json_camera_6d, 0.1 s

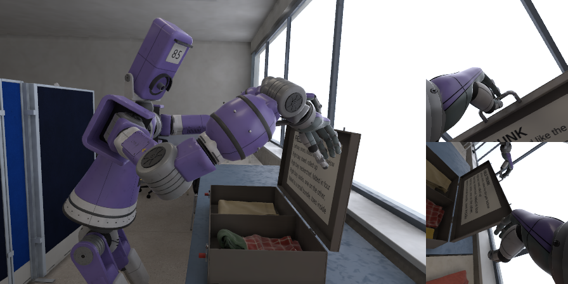R 279 41 698, 48 87 13, 47 -38 79, 40, tips 15 20 124, 21 75 125, 4 74 125, -13 75 122. L 412 -100 1133, 49 86 12, -87 49 5, 2, tips 15 -39 124, 21 -56 125, 4 -56 125, -13 -58 122. Base. Camera 543, 3 -99 -12
{"right": {"position": [0.279, 0.041, 0.698], "rotation": [-0.736, 0.323, 0.595, 0.474, -0.381, 0.794], "gripper": 0.040, "thumb": [0.015, 0.020, 0.124], "index": [0.021, 0.075, 0.125], "middle": [0.004, 0.074, 0.125], "ring": [-0.013, 0.075, 0.122]}, "left": {"position": [0.412, -0.100, 1.133], "rotation": [0.016, 0.127, -0.992, -0.872, 0.486, 0.048], "gripper": 0.002, "thumb": [0.015, -0.039, 0.124], "index": [0.021, -0.056, 0.125], "middle": [0.004, -0.056, 0.125], "ring": [-0.013, -0.058, 0.122]}, "base": [0.000, 0.000, 0.000]}

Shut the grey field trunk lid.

{"right": {"position": [0.278, 0.041, 0.698], "rotation": [-0.735, 0.324, 0.595, 0.475, -0.381, 0.794], "gripper": 0.040, "thumb": [0.015, 0.019, 0.124], "index": [0.021, 0.074, 0.126], "middle": [0.004, 0.074, 0.125], "ring": [-0.013, 0.075, 0.122]}, "left": {"position": [0.391, -0.103, 1.133], "rotation": [0.016, 0.129, -0.992, -0.859, 0.509, 0.052], "gripper": 0.000, "thumb": [0.018, -0.063, 0.112], "index": [0.020, -0.043, 0.119], "middle": [0.005, -0.047, 0.121], "ring": [-0.012, -0.054, 0.120]}, "base": [0.000, 0.000, 0.000]}
